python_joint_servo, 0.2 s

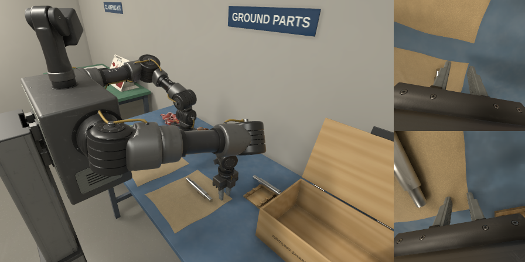R joints 82 19 -120 83 -56 -4 -114, 526 -188 14, 0 0 -100, 100 -1 0, 32. L joints 93 6 -119 90 -62 4 83, 513 74 112, 0 0 -100, 100 -1 0, 35. Torso joints 864. Base. Camera -59 -743 803, 53 69 -49, 79 -62 -1
right.servo_j([1.425, 0.326, -2.102, 1.453, -0.984, -0.075, -1.984])
right.gripper.move(0.032)
left.servo_j([1.630, 0.103, -2.072, 1.564, -1.077, 0.065, 1.447])
left.gripper.move(0.035)
torso.move(0.864)
base.move(0.000, 0.000, 0.000)

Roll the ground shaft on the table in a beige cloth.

right.servo_j([1.423, 0.326, -2.103, 1.451, -0.982, -0.075, -1.985])
left.servo_j([1.555, -0.013, -2.092, 1.384, -1.052, 0.073, 1.409])
left.gripper.move(0.032)
